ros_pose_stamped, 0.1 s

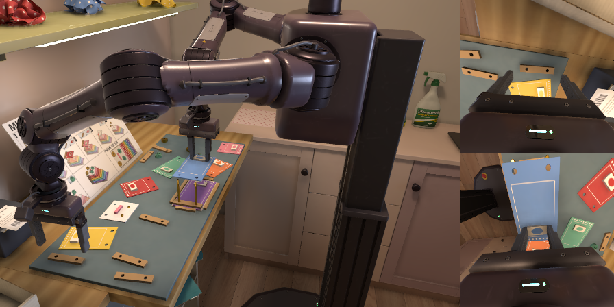R 367 -38 119, 0 0 -100, 100 -2 0, 39. L 573 349 62, 0 0 -100, 100 5 0, 100. Base. Camera 68 868 615, 20 -87 -46, -97 -23 2
right_pose: {position: {x: 0.3667, y: -0.0381, z: 0.1191}, orientation: {x: 0.716, y: 0.698, z: 0.000, w: 0.002}}
right_gripper: {position: 0.0387}
left_pose: {position: {x: 0.5727, y: 0.3488, z: 0.0618}, orientation: {x: -0.689, y: -0.725, z: 0.000, w: 0.000}}
left_gripper: {position: 0.1002}
base: {forward: 0.0000, left: 0.0000, turn_left: 0.000}

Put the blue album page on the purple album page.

right_pose: {position: {x: 0.3668, y: -0.0274, z: 0.1196}, orientation: {x: 0.716, y: 0.698, z: 0.000, w: 0.002}}
right_gripper: {position: 0.0282}
left_pose: {position: {x: 0.5728, y: 0.3491, z: 0.0616}, orientation: {x: -0.689, y: -0.724, z: 0.000, w: 0.001}}
